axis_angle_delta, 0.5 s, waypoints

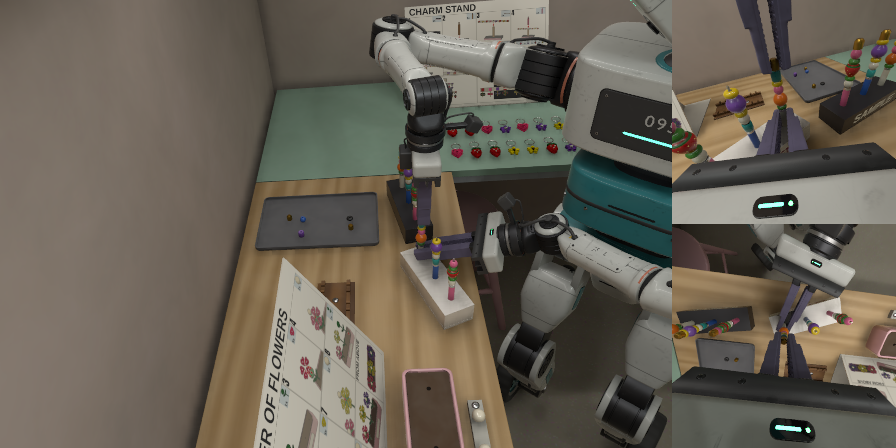R 336 -315 162, 0 0 -100, 79 62 0, 12. L 337 -316 65, 39 -85 -35, -91 -41 0, 11. Base. Camera 1020 138 864, -53 -54 -66, -66 75 -9

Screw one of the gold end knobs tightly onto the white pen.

right position: 0.3 0.0 -0.1; rotation: 0.00 0.00 -1.00 59.2; gripper: 0.0
left position: 0.0 0.0 -0.1; rotation: 0.73 0.04 0.68 0.1; gripper: 0.9
base: 0.0 0.0 0.0
